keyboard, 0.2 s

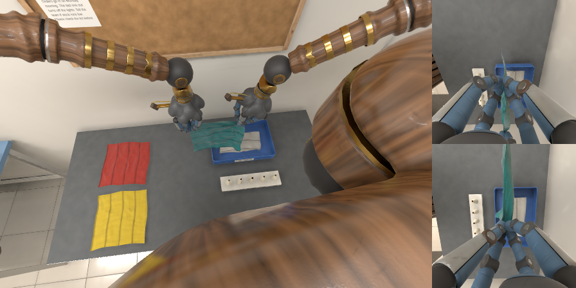R 109 679 431, -26 96 -3, 61 19 77, 1, tips 0 -7 182, 11 3 180, 3 13 183, -8 2 183. L -105 673 409, 0 100 0, -77 0 63, 0, tips 0 9 182, 13 -3 180, 1 -10 182, -11 1 181. Base. Head -28 64. Camera 1861, 0 90 43, 100 0 0

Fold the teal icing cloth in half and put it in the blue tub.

R> d33 f5 w4 x1 L> d32 f3 w4
